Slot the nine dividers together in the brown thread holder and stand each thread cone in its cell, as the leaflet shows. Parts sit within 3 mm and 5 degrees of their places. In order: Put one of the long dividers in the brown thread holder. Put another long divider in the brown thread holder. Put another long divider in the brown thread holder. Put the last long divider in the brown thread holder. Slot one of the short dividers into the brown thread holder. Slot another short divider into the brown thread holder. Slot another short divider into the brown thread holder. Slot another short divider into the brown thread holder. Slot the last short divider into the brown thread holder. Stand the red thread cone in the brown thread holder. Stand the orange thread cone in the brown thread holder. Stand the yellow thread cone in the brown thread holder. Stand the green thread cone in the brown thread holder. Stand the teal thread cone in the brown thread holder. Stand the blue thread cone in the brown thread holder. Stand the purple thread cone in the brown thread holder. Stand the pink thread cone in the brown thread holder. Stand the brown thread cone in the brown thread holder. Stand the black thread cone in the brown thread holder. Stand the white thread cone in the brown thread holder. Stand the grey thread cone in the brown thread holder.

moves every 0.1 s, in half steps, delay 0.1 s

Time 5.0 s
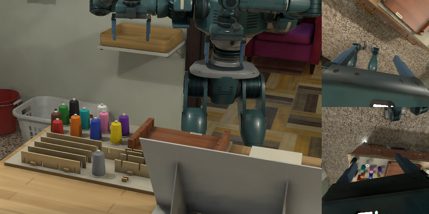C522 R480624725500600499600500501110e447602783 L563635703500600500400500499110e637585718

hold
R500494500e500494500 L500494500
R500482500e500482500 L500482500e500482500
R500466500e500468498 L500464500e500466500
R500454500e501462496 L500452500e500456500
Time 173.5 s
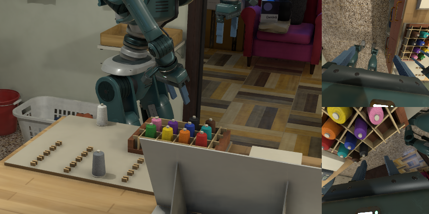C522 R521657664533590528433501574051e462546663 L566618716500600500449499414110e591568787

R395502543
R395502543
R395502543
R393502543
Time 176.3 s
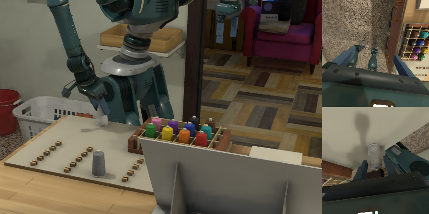C522 R458681689532590529432501574037e422558674 L566618716500600500449499414110e591568787

R500500500500500500463
hold
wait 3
R500484500
R502464498
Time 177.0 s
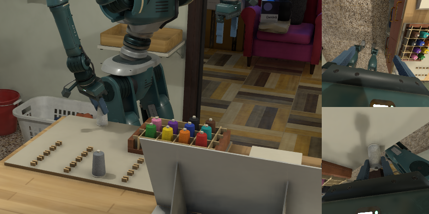C522 R458680689532590529432501574033e422557675 L566618716500600500449500414110e591568787

R515444494
R535430488
R559434476
R579448467
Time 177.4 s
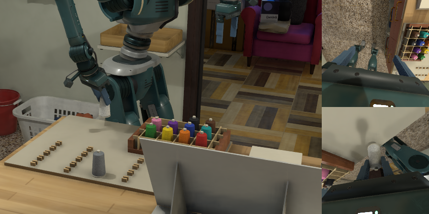C522 R463668687532590529432500574033e428545679 L566618716500600500449500414110e591568787

R590464462
R594476461e543496475
R598484460e544506469
R600488458
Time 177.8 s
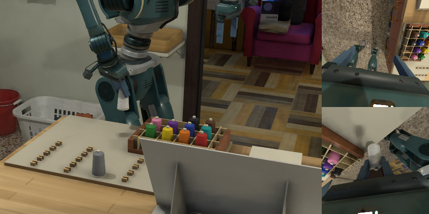C522 R482660679532590529432500574033e439542673 L566618716500600500449500414110e591568787

R598492458
R600496458
R600498458
R596502458
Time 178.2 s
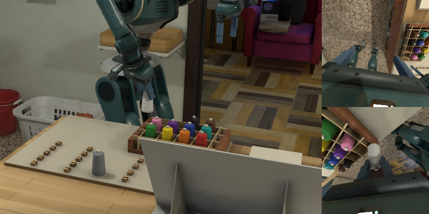C522 R504659670532590529432500573033e452546665 L566618716500600500449500414110e591568787

R590510460
R579516465
R553522475
R527522484
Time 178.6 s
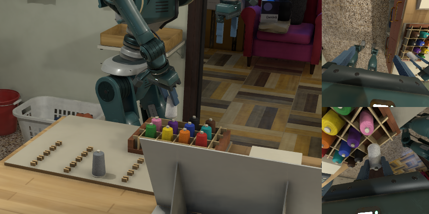C522 R523662663532590530432500573033e464552660 L566618716500600500449500414110e591568787

R509514493
hold
hold
R500512500
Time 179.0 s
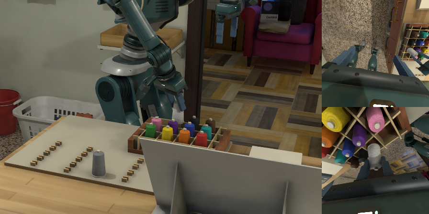C522 R525664662533590529432501574033e465554659 L566618716500600500449500414110e591568787

R500528500
R498542498
R500548498
R500538500
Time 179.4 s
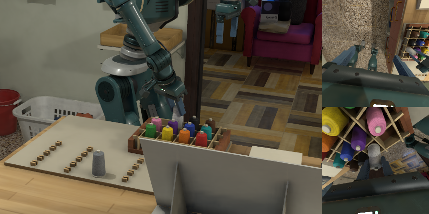C522 R525671661533590529432501574033e467560656 L566618716500600500449500414110e591568787

R500524500
R500514500
R500510500
hold
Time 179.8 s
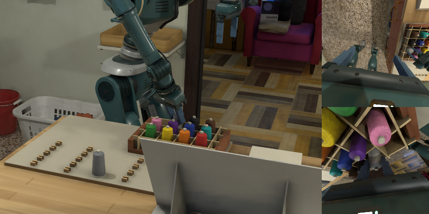C522 R525676662533590529432501574033e468563655 L566618716500600500449500414110e591568787

hold
hold
R500500500500500500510
hold
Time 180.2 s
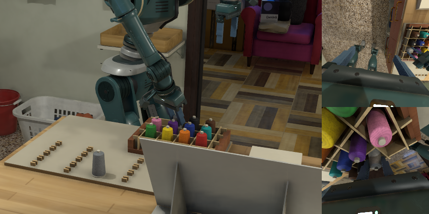C522 R525677662533590529432501574033e468563655 L566618716500600500449500414110e591568787

hold
hold
R498488500
R498468500
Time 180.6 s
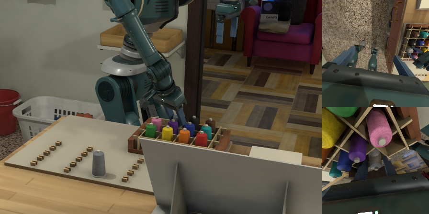C522 R525676661533590529432501574043e468563655 L566618716500600500449500414110e591568787

R488452488496498501500
R466446462489496506500
R444458438484494511508
R430480421482492513500
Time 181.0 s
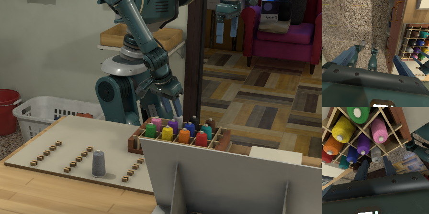C522 R518665654528593523430503572048e464552659 L566618716500600500449499414110e591568787

R424498412481490515500
R422502410481490515500
R422502410481490515500
R422502412481492515500
